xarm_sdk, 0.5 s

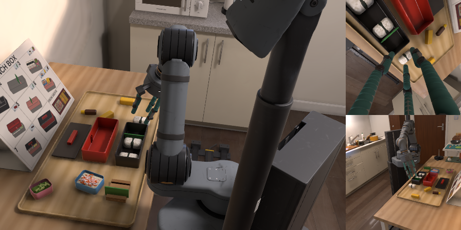R 501 -132 914, 35 9 -93, 70 64 33, 54. Base. Camera -215 601 1672, 50 -63 -59, -75 -66 7
arm.set_servo_cartesian([500.7, -132.4, 914.1, 160.5, 9.3, 129.0])
arm.set_gripper_position(358)
base.move(0.0, 0.0, 0.0)

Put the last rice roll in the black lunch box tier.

arm.set_servo_cartesian([524.5, -165.8, 900.7, 150.1, 0.0, 121.2])
base.move(0.0, 0.1, 0.0)
